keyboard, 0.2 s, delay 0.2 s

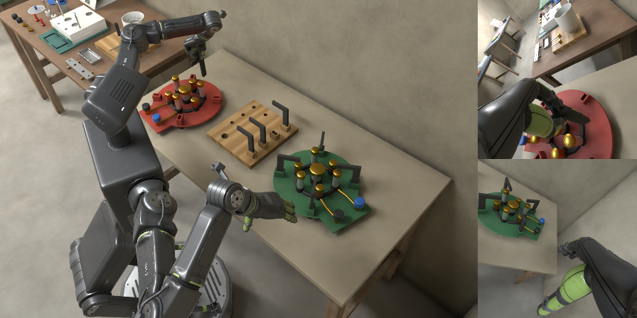R 20 928 585, 0 100 1, 92 -1 40, 96, tips 15 -12 123, 21 106 124, 4 106 125, -13 107 122, -28 104 102. L -230 1043 1473, 1 100 0, 87 -1 -48, 5, tips 15 -35 124, 24 -54 125, 7 -55 125, -10 -43 56, -22 -42 51. Base. Camera 2082, -4 76 65, 100 6 0

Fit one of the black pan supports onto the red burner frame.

L> a17 f11 w17 q8 x5
